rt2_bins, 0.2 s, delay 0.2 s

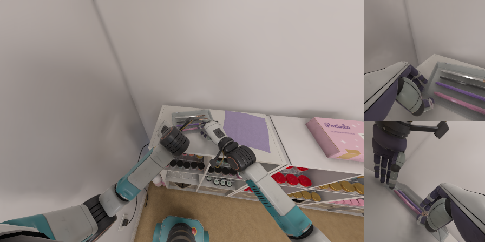R 460 -41 31, 54 38 -75, 61 43 66, 17, tips 14 32 122, 21 64 123, 4 64 123, -12 64 120, -28 66 107. L 441 90 28, 43 -26 -87, -51 -86 0, 29, tips 15 -21 122, 21 -72 123, 4 -58 123, -12 -59 120, -28 -61 108. Camera 106 10 517, 63 8 -77, 13 -99 0

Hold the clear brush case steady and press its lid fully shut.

0 130 124 149 128 128 128 173 128 122 127 128 137 127 129 135 128 128 134 128 129 133 128 118 136 142 128 128 128 177 128 130 128 128 127 128 128 127 128 128 127 128 128 128 128
